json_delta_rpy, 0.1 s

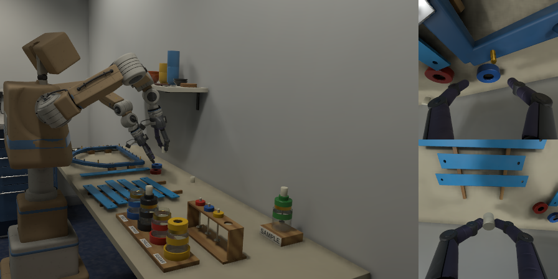R 480 -189 183, 29 2 -96, -6 100 1, 15, tips 0 -15 144, 0 16 145. L 568 159 48, 48 -20 -85, 38 93 0, 72, tips 0 44 146, 0 -44 147. Base. Camera -182 -1708 527, 50 85 -18, 87 -50 4

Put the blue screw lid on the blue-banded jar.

{"right": {"position": {"x": 0.5, "y": -5.5, "z": 2.1}, "rotation": {"roll": 0.0, "pitch": -0.2, "yaw": -0.9}, "grip": 0.00}}
